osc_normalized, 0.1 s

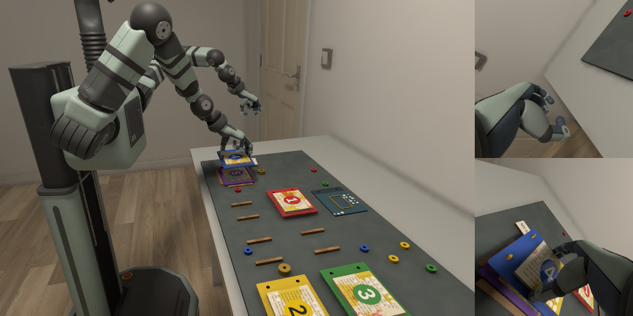R 429 39 92, 2 -1 -100, 98 20 2, 75, tips 13 -5 104, 20 82 105, 5 82 105, -9 36 47. L 502 372 136, 0 0 -100, -99 -17 0, 17, tips 14 -19 90, 14 -60 91, 6 -36 63, -8 -34 56. Base. Camera 422 -880 469, 1 92 -39, 100 -2 -2

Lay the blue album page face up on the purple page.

[-0.003, 0.000, -0.007, 0.000, 0.000, 0.000, -0.49, 0.000, 0.000, 0.000, 0.000, 0.000, 0.000, 0.000, 0.000, 0.000, 0.000, 0.000, 0.000, 0.000, 0.000, 0.000, 0.000, 0.000, 0.000, 0.56, 0.000, 0.000, 0.000, 0.000, 0.000, 0.000, 0.000, 0.000, 0.000, 0.000, 0.000, 0.000, 0.000, 0.000, 0.000]
